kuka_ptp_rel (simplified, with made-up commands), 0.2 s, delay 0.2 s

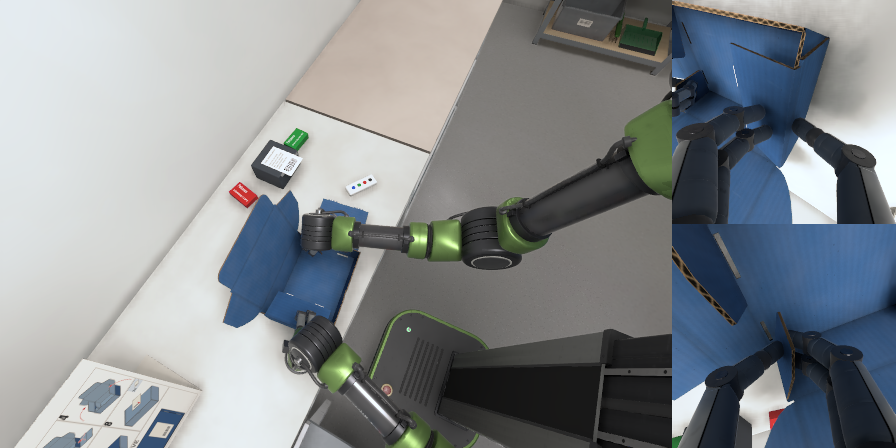R joints -17 10 77 -32 -89 -58, 552 -125 53, 28 15 -95, 12 97 19, 0, tips 0 -7 145, 12 8 146, -12 6 146. L joints -18 -7 100 -20 -84 -55, 477 96 80, 38 -38 -84, -7 90 -44, 22, tips 0 17 144, 12 -27 145, -12 -19 146. Torso joints 805. Base. Camera 323 132 903, 21 -37 -91, -90 -43 -4

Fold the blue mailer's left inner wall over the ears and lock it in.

R: PTP_REL {A1 -1.89, A2 -0.84, A3 1.01, A4 0.39, A5 -2.55, A6 3.83}
L: PTP_REL {A1 2.85, A2 -0.54, A3 0.45, A4 1.32, A5 1.86, A6 -5.50}
L: GRIP(7.4)
